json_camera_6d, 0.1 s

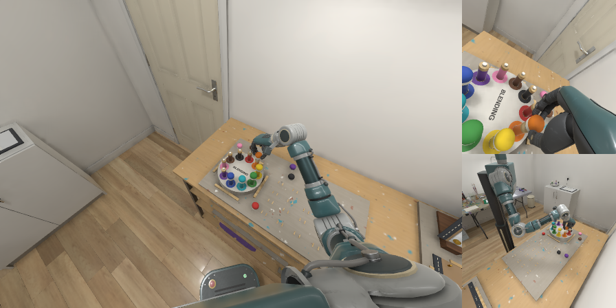R 130 2 726, 0 63 78, -65 -59 48, 23, tips 15 28 124, 24 65 125, 6 66 125, -10 43 56, -22 41 51. Base. Camera 715, 0 -63 -78
{"arm": {"position": [0.130, 0.002, 0.726], "rotation": [-0.756, 0.509, -0.411, -0.654, -0.586, 0.478], "gripper": 0.023, "thumb": [0.015, 0.028, 0.124], "index": [0.024, 0.065, 0.125], "middle": [0.006, 0.066, 0.125], "ring": [-0.010, 0.043, 0.056], "little": [-0.022, 0.041, 0.051]}, "base": [0.000, 0.000, 0.000]}

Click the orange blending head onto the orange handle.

{"arm": {"position": [0.128, 0.006, 0.733], "rotation": [-0.756, 0.509, -0.412, -0.654, -0.590, 0.473], "gripper": 0.008, "thumb": [0.016, 0.045, 0.119], "index": [0.023, 0.057, 0.123], "middle": [0.006, 0.057, 0.122], "ring": [-0.010, 0.043, 0.056], "little": [-0.021, 0.041, 0.051]}, "base": [0.000, 0.000, 0.000]}
